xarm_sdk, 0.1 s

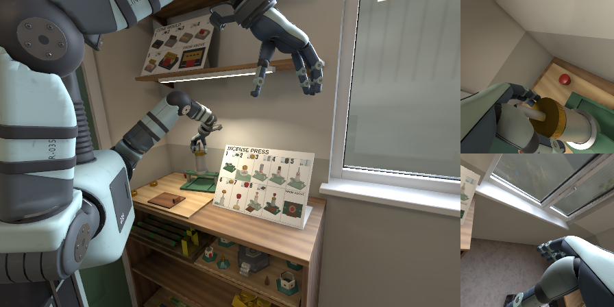R 473 -208 511, 0 0 -100, 100 0 0, 81, tips 13 -10 103, 18 89 104, 3 90 105, -11 90 102. L 381 574 217, 0 -1 -100, 69 -72 1, 67, tips 13 0 104, 20 -79 105, 5 -79 105, -9 -34 55. Base. Camera 297 -560 507, 21 94 -26, 97 -23 -5
right.set_servo_cartesian([473.3, -208.5, 511.1, -179.9, 0.0, 90.0])
right.set_gripper_position(850)
right.move_thumb(12.5, -10.3, 103.3)
right.move_index(17.8, 89.0, 104.3)
right.move_middle(3.3, 89.6, 105.3)
right.move_ring(-10.6, 89.9, 102.2)
left.set_servo_cartesian([381.4, 574.5, 217.2, 179.7, 0.1, 43.7])
left.set_gripper_position(704)
left.move_thumb(12.8, 0.3, 104.3)
left.move_index(20.2, -79.2, 105.3)
left.move_middle(5.3, -78.9, 105.4)
left.move_ring(-8.8, -33.7, 55.1)
base.move(0.0, 0.0, 0.0)

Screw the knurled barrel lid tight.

right.set_servo_cartesian([473.9, -208.0, 510.9, -179.9, 0.1, 90.0])
left.set_servo_cartesian([381.7, 575.2, 217.7, 179.7, 0.2, 43.0])
left.set_gripper_position(595)
left.move_thumb(12.8, -5.7, 104.3)
left.move_index(20.2, -74.1, 105.3)
left.move_middle(5.4, -73.9, 105.4)
left.move_ring(-8.8, -33.9, 54.3)
base.move(0.1, 0.0, 0.0)
